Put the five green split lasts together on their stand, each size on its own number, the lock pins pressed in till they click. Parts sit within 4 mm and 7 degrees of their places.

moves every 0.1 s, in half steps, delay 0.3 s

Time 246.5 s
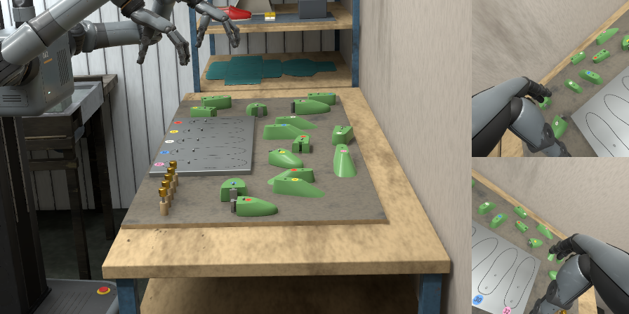C519 R450586689500600500599500483096t517487622i529606624m506607625r482607621e359578651 L483595794501600500401501517096t517513622i529394623m506393625r482393621e420594868

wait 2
Lr501511501
Lr504542495
Lr505563468
Lr504551450
Lr501523457
Lr500504479
Lr500501493
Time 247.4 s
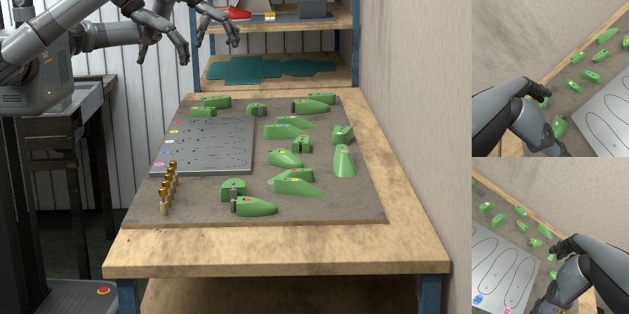C519 R450586689500600500599500483096t517487622i529606624m506607625r482607621e359578651 L483595794501600500401501517096t517513622i529394623m506393625r487450603e420594868

Lr500499495
hold
Rr501490501
Rr504458495
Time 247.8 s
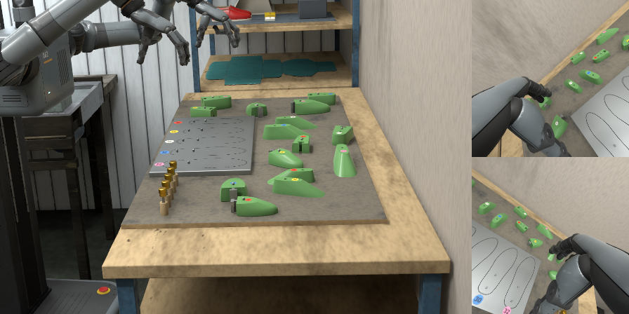C519 R450586689500600500599500483096t517487622i529606624m506607625r482607621e359578651 L483595794501600500401501517096t517513622i529394623m506393625r487461570e420594868

Rr505437468
Rr503449449
Rr501478455
Rr500497477
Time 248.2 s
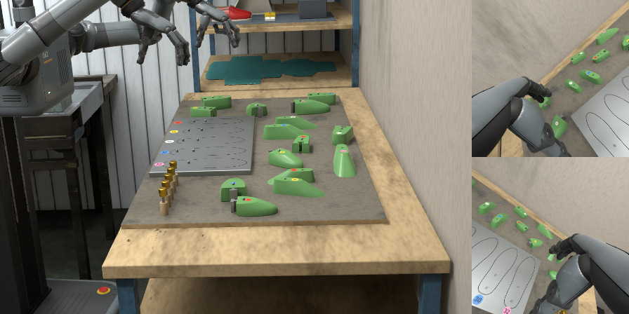C519 R450586689500600500599500483096t517487622i529606624m506607625r484590622e359578651 L483595794501600500401501517096t517513622i529394623m506393625r487460567e420594868

Rr500500492
hold
L497498504
L495494509500502500500
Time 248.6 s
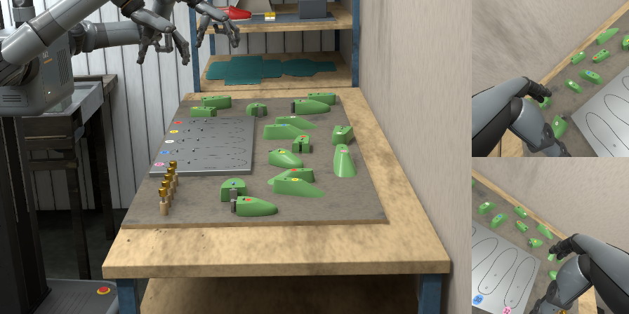C519 R450586689500600500599500483096t517487622i529606624m506607625r487540570e359578651 L483595794501600500401501517096t517513622i529394623m506393625r487460567e420594868

L484490528500506500500
L468488552500512500500
L454502576500518500500
L443524592500522500500
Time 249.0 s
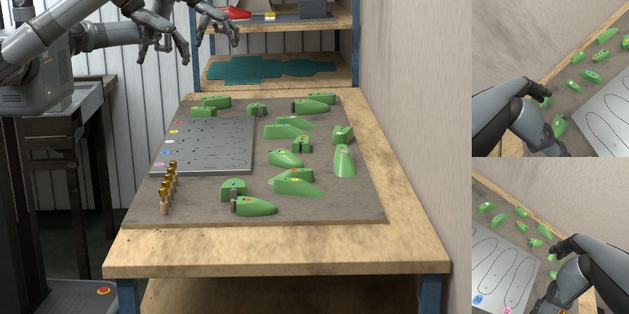C519 R451586688500600500599500483096t517487622i529606624m506607625r487540567e359578651 L482595795501600500402501518096t517513622i529394623m506393625r487460567e418594871

L443542594500522500500e386502596
L446550585500520502500
L450552573502520502500e400526555
L452560576502520500500e414572533
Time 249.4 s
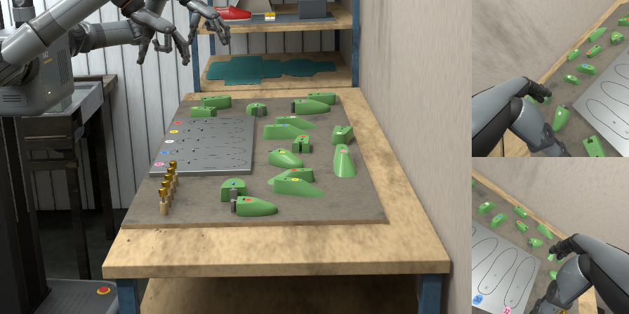C519 R451586689500600500599500483096t517487622i529606624m506607625r487540567e359579651 L472597812501600499405502531096t517513622i529394623m506393625r487460567e400596888

L453568580500518502500e416596519
L463566567500512502500
L475560545502508502500
L487540520
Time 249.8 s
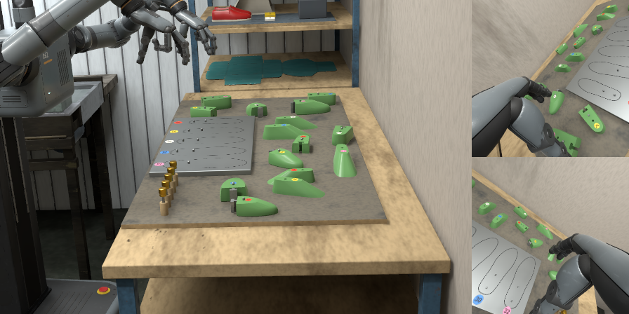C519 R450586689500600500599500483096t517487622i529606624m506607625r487540567e359578651 L463607827502600499410502543096t517513622i529394623m506393625r487460567e385602896

L497520506
L500508498
hold
hold
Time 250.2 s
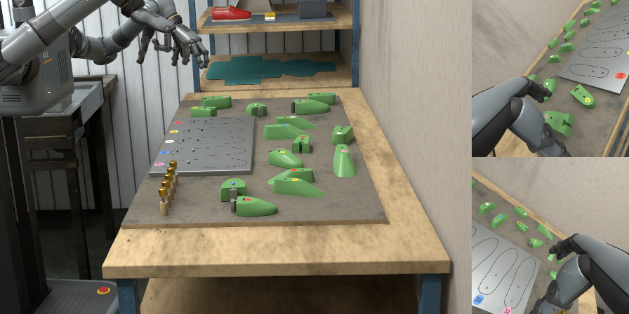C519 R450586689500600500599500483096t517487622i529606624m506607625r487540567e359578651 L457619838501600499413502549096t517513622i529394623m506393625r487460567e373615897

hold
R501500504502500500500 L500500500
R505502517508498499500
R510506538516496498500e510506502
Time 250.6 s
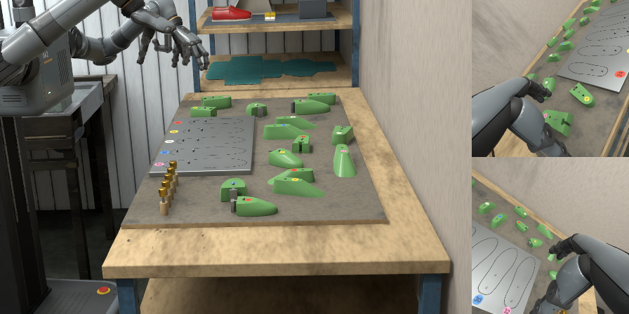C519 R451586689500600500599500483096t517487622i529606624m506607625r487540567e359578651 L457620837501600499413501549096t517513622i529394623m506393625r487460567e372616897

R513508559527496498500e517506505
R516508581536496500500e523510506
R519506602548494501500e527514506
R518502620560494505500e535520509
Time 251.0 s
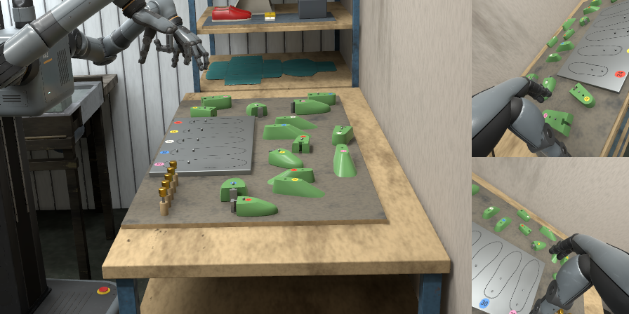C519 R452587693501600506599500484096t517487622i529606624m506607625r487540567e360579651 L457620837501600499413501549096t517513622i529394623m506393625r487460567e372616897

R513494636569496513500e541522512
R508482647578498520500e546524517
R504466654587502528500e551528522
R502454654593504539500e551530524
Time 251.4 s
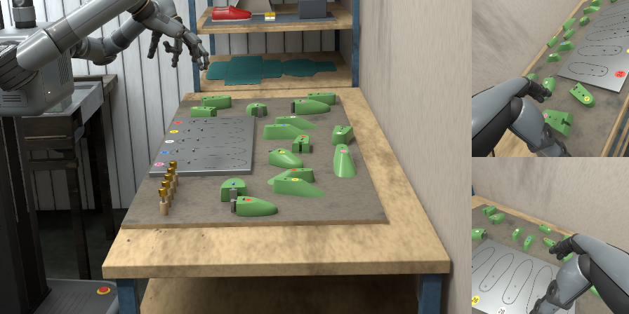C519 R456588719497589545599508490096t517487622i529606623m506607625r487540567e369583654 L457620837501600499413501549096t517513622i529394623m506393625r487460567e372616897

R502442646597506553500e554528531 Le498498502
R509436635599510568500e559530535
R521434625599512582500e560530544
R535444613596514598500e559532550
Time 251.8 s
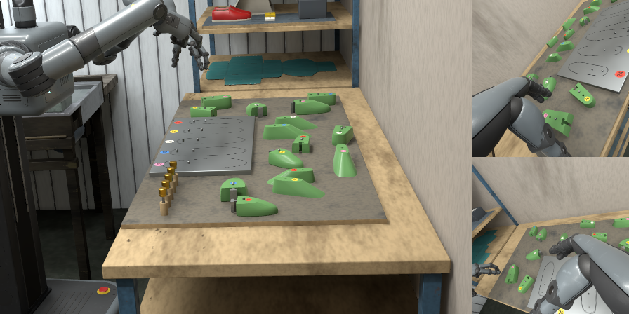C519 R456580749484551585595530500096t517487622i529606623m506607625r487540567e377587658 L457620837501600499413501549096t517513622i529394623m506393625r487460567e372615897

R551464601590514611500e558530556
R565492593582516622500e555530561
R575508589577518631500e551524565
R575510576571522630500e547506564
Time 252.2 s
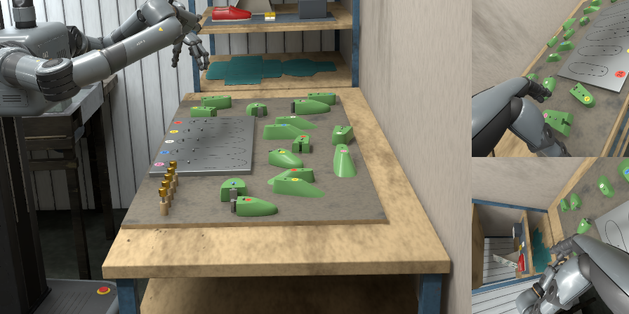C519 R461564777486472595565569530096t517487622i529606623m506607625r487540567e390593667 L457620837501600499413501549096t517513622i529394623m506393625r487460567e372615897

R567514563565526627500
R552526555558530624500
R537546550554530624500e530480553
R522548540553524615500e524506552
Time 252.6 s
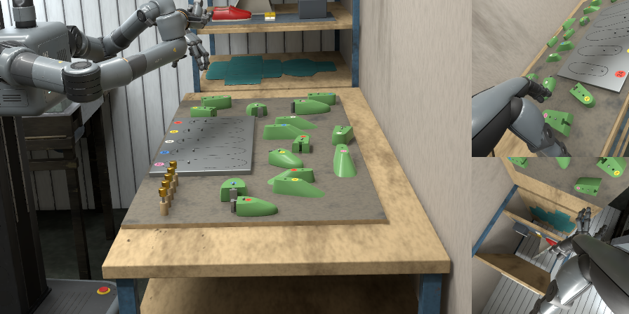C519 R480563795552438559495567574096t517487622i529606623m506607625r487540567e403597684 L457620838500600499413501549096t517513622i529394623m506393625r487460567e372615897

R510534524555516606500e515536545
R503522507556508596500e508554540
R500530502550506593500e504556537
R503552507536510595500e507534544
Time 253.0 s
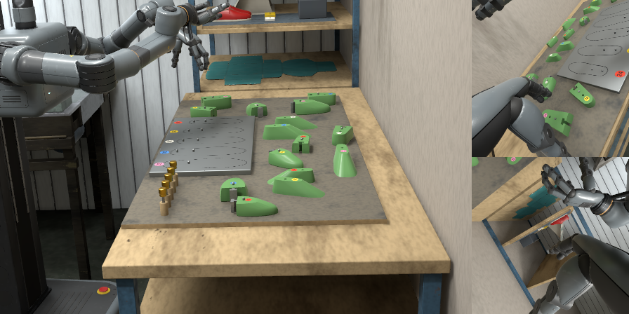C519 R488571803593481530474522594096t517487622i529606623m506607625r487540567e408595692 L457620838501600499413501549096t517513622i529394623m506393625r487460567e372615897

R503580517517516598500e511508546
R495588521502518593500e513488547
R479586519493520586500
R468572513490518575500
